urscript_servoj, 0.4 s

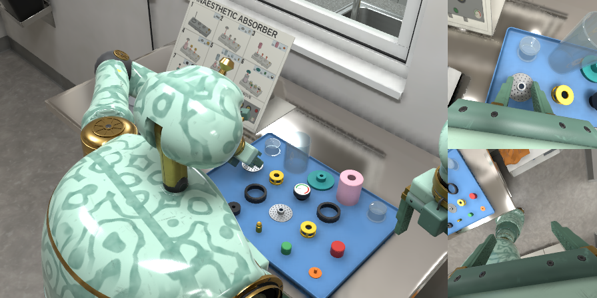R joints 141 61 -95 118 -109 141 -170, 331 -279 361, 0 0 -100, -5 -100 0, 110. L joints 93 67 -117 124 48 -70 110, 479 324 26, 61 9 -79, 16 -99 0, 36. Torso joints 356. Base. Camera -208 -497 993, 44 61 -66, 81 -58 0
servoj([2.4629, 1.0726, -1.6662, 2.0562, -1.8952, 2.4595, -2.9729]) # right
rq_move(0) # right
servoj([1.6194, 1.1726, -2.0422, 2.1641, 0.8340, -1.2149, 1.9112]) # left
rq_move(172) # left
set_torso([0.356])
set_base([0.000, 0.000, 0.0000])

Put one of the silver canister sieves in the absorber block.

servoj([1.6129, 1.1701, -2.0427, 2.1566, 0.8244, -1.2074, 1.9117]) # left
rq_move(237) # left
set_base([0.000, 0.000, 0.0001])
